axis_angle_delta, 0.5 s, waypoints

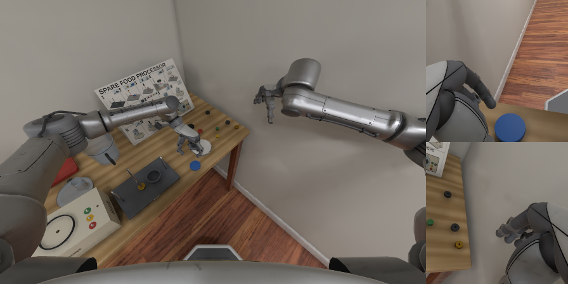R 641 -203 243, 0 0 -100, 98 20 0, 104, tips 9 -10 133, 25 112 135, 6 113 135, -11 113 131. L 545 104 62, -40 5 -92, 16 99 -2, 35, tips 13 -15 126, 16 -86 127, 7 -47 80, -11 -44 71. Base. Head 0 52. Camera 133 -1 685, 62 0 -79, 0 -100 0

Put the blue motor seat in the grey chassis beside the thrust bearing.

right position: 0.0 0.0 0.0; rotation: -0.70 -0.71 0.13 0.1; thumb: 0.0 0.0 0.0; index: 0.0 0.0 0.0; middle: 0.0 0.0 0.0; ring: 0.0 0.0 0.0
left position: -2.4 -2.0 -4.1; rotation: -0.27 0.96 -0.08 0.1; gripper: 3.5; thumb: 0.0 0.0 -0.1; index: 0.0 0.0 0.0; middle: 0.0 0.0 0.0; ring: 0.0 0.0 0.0
base: 0.0 0.0 0.0
